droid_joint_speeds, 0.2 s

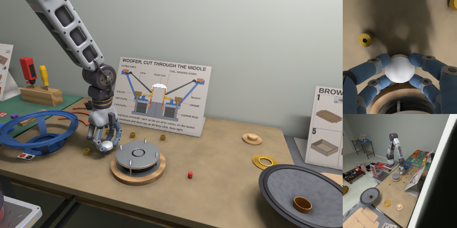R joints 24 19 131 1 30 -4, 673 -161 39, 0 1 -100, 94 -35 0, 26, tips 19 -21 146, 18 21 146, -18 21 146, -18 -22 146. Torso joints 330. Base. Camera 108 -533 488, 87 21 -45, 26 -96 5

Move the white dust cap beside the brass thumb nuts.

[-0.09, 0.01, -0.02, 0.00, 0.00, 0.54, 0.91, 0.000, 0.000, 0.000, 0.000, 0.000, 0.000, 0.000, 0.000, 0.000, 0.000, 0.000, 0.000, 0.000, 0.000, 0.000, 0.00]
